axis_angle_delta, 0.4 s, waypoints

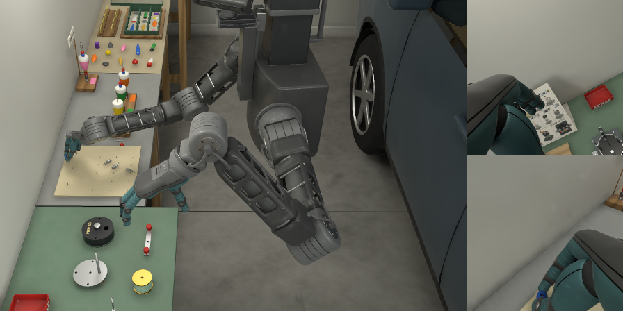R 690 -258 56, 44 11 -89, 25 -97 0, 2, tips 15 34 125, 16 59 126, 7 44 69, -10 41 62. L 382 529 552, 0 0 -100, -100 0 0, 96, tips 15 12 123, 21 -106 124, 4 -106 125, -13 -107 122. Base. Camera 375 1339 1389, -14 -75 -65, -99 15 4

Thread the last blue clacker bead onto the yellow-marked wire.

right position: -7.3 -5.3 3.4; rotation: -0.03 -0.04 1.00 2.4; gripper: 0.0; thumb: 0.0 0.5 -0.2; index: 0.1 -0.5 -0.1; middle: 0.0 0.0 0.0; ring: 0.0 0.0 0.0
left position: 0.0 0.0 0.0
base: 0.0 0.0 0.0
